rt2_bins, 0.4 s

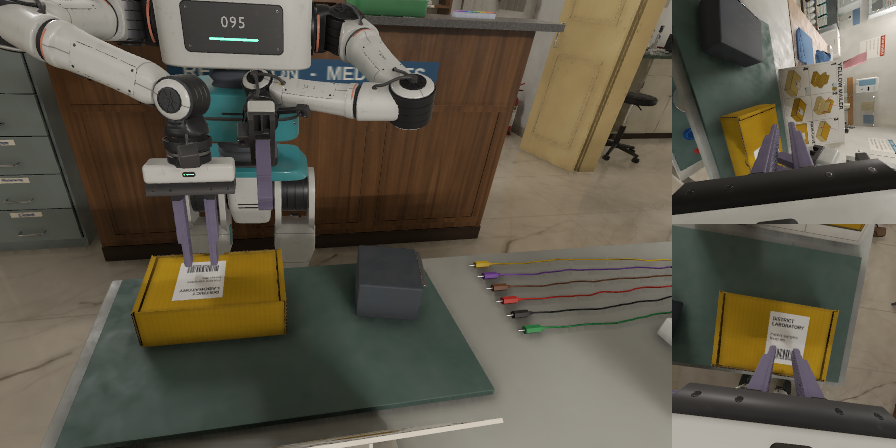R 512 -40 912, 14 1 -99, 7 -100 0, 30. L 462 68 995, 86 5 -50, 50 3 87, 18. Base. Camera 1079 102 1329, -84 12 -53, 11 99 5

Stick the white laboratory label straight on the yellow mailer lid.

0 133 93 182 128 128 128 97 128 128 145 128 128 128 96 128 128 128
